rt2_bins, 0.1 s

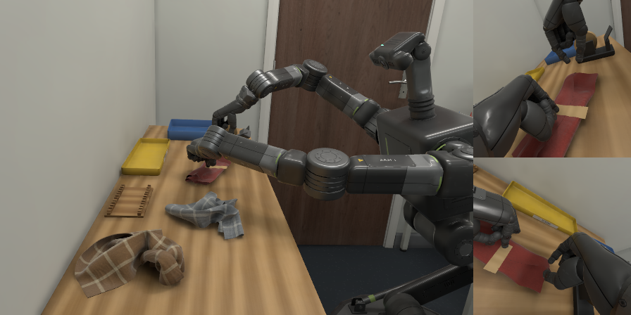R 641 -250 883, 4 0 -100, 96 -29 4, 5, tips 15 32 124, 16 61 126, 7 43 74, -10 40 66, -21 39 59. L 690 -157 823, -7 -46 -88, -41 82 -40, 0, tips 21 -44 80, 18 -45 124, 6 -44 75, -10 -40 66, -22 -38 60. Base. Camera 710 984 1231, -9 -94 -32, -100 8 6

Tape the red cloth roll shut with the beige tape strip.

0 128 128 128 128 128 128 241 128 128 128 128 128 128 128 128 128 128 128 128 128 128 128 128 128 128 128 128 128 255 128 128 128 128 128 128 128 128 128 128 128 128 128 128 128 128 128 128
